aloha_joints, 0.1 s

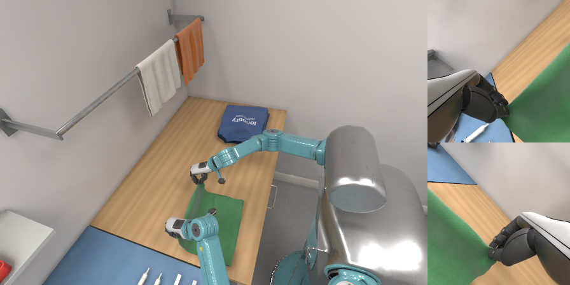R joints 85 27 -65 94 35 -77 53, 666 -96 889, 18 2 -98, 97 13 18, 0, tips 15 36 125, 22 50 125, 4 50 127. L joints 73 30 -49 102 28 -86 48, 650 155 890, 18 0 -98, -98 2 -18, 0, tips 15 -36 125, 22 -50 126, 4 -50 126. Torso joints 179. Base. Camera 344 444 1730, 28 -66 -69, -94 -33 -6
[1.272, 0.516, -0.861, 1.781, 0.488, -1.504, 0.832, 0.00, 0.015, -0.036, 0.125, 0.022, -0.050, 0.126, 0.004, -0.050, 0.126, 1.479, 0.467, -1.140, 1.648, 0.616, -1.335, 0.920, 0.00, 0.015, 0.036, 0.125, 0.022, 0.050, 0.125, 0.004, 0.050, 0.127, 0.179, 0.000, 0.000, 0.000]

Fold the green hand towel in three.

[1.252, 0.544, -0.851, 1.876, 0.466, -1.532, 0.866, 0.00, 0.020, -0.076, 0.104, 0.017, -0.023, 0.110, 0.005, -0.035, 0.117, 1.469, 0.497, -1.136, 1.749, 0.581, -1.375, 0.963, 0.00, 0.021, 0.076, 0.103, 0.018, 0.027, 0.112, 0.005, 0.034, 0.117, 0.179, 0.000, 0.000, 0.000]
